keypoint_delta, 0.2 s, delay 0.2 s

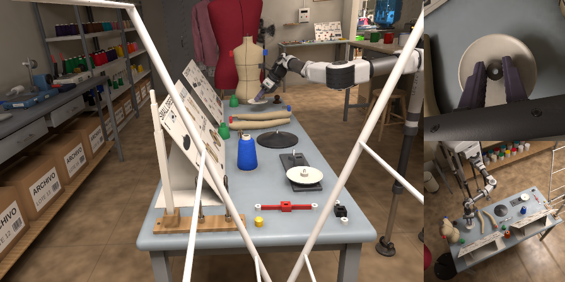R 198 392 1469, -56 79 25, 40 -1 92, 21. Base. Camera 467, -3 38 92, 100 8 0

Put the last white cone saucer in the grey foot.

R500466423504501479477502444 B500500500
